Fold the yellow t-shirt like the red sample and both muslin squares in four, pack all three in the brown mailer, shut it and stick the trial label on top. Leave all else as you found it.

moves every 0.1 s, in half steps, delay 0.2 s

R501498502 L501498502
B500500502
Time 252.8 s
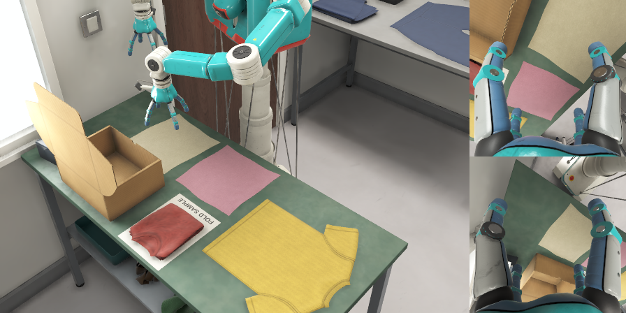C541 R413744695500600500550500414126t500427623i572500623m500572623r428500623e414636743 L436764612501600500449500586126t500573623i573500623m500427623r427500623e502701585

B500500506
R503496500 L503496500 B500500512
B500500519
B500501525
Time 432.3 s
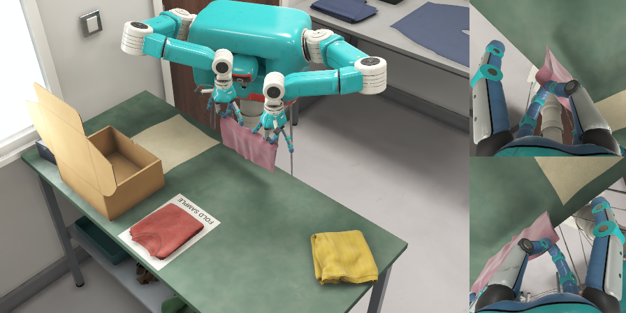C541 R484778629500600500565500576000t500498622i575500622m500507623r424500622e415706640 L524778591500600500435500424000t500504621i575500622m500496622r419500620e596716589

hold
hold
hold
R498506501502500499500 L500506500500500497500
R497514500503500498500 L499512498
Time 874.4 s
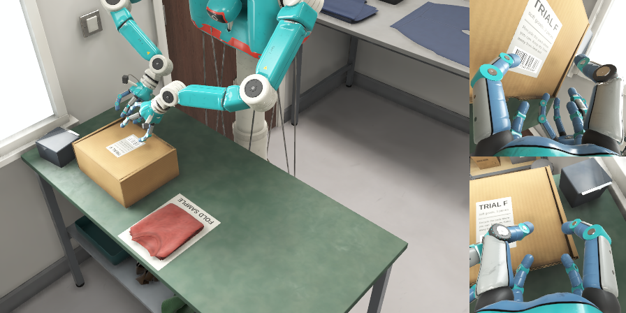C541 R396776633437567461504553585058t500466623i534500623m500537623r461500623e390701700 L409773612432571518436453439096t500555624i556500623m500446624r446500624e512722578

R549508517498492504500 L549446480505474489500
R555510515497492502500 L555444478505474489500
R551512510497492502500 L557444477506474488500
R546516507498492504500 L559444476506472488500
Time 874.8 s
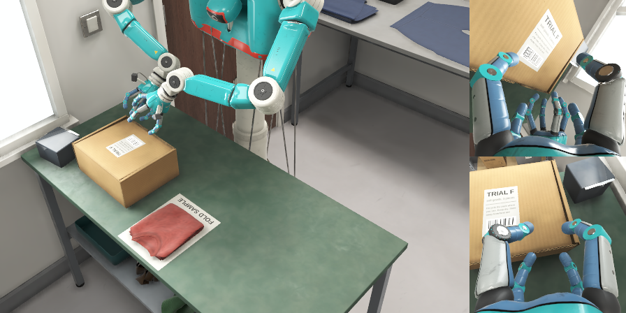C541 R404777637437565457499554584055t500466623i534500623m500535623r465500623e391704700 L418762608435575509444460427100t500557623i557500623m500443623r444500623e518721573

R539522500498490504500 L558448479506470488500e522486479
R536532492498488504500 L557448480506470488500
R532540487498490504500 L553448482506470488500
R531546488497490502500 L555448484508470487500
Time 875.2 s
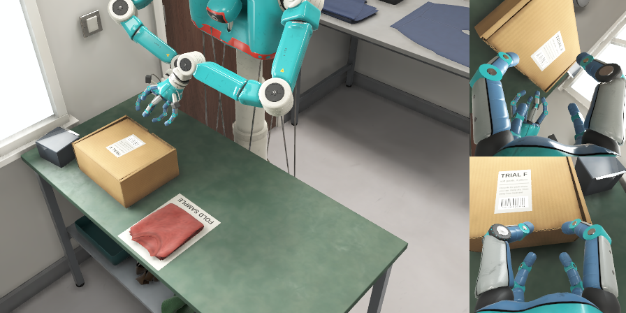C541 R414781638439563452492555583055t500466623i534500623m500534623r466500623e395709698 L431751602440580499458468415100t500557623i557500623m500443623r444500623e525719568

R528546488495490503500 L553452485508470487500
R524542488498490504500 L550458484506472488500
R519532489498490504500 L545466488505476489500
R512524489 L542472490505480489500e505476482
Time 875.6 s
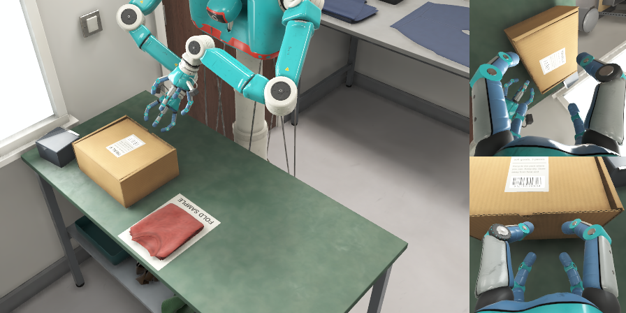C541 R421791634441560446484557581055t500466623i534500623m500534623r466500623e402716695 L443740598449586491476476406100t500557623i557500623m500443623r444500623e527717566

R505518489498496501500 L537474491504482492500e508462473
R502516486 L535478490503484493500e509458471
R500512486500498500500 L531482493503486493500e509462474
R497508485500498500500 L530482494504488495500e508474484
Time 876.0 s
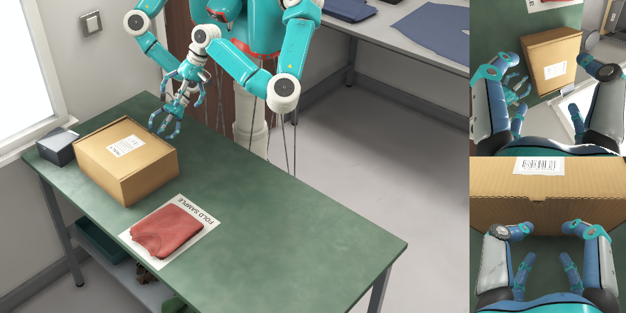C541 R423797632443558442479558579055t500466623i534500623m500534623r466500623e407720694 L452734595457589486491480402100t500557623i557500623m500443623r444500623e528711562

R494506487 L528486495504488495500e509484489
R492504489498498501500 L523490498502490496500e506484491
R494500492 L513492498500494497500
hold
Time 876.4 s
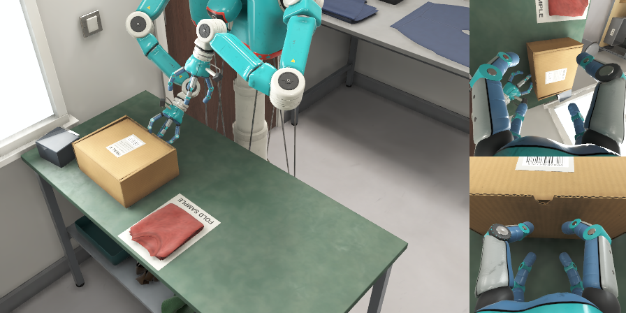C541 R423800628443558441478558579055t500466623i534500623m500534623r466500623e409721693 L459731593463591484500483402100t500557623i557500623m500443623r444500623e530705558

hold
R501498502
L501498502
hold
R502498503
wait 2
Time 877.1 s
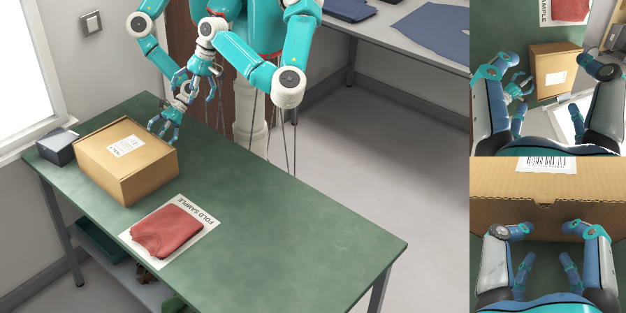C541 R422800627444557440477558578055t500466623i534500623m500534623r466500623e409721692 L460730593464592483502483402100t500557623i557500623m500443623r444500623e531704557

hold
R499498498
R495498493
R493496490
R493496490
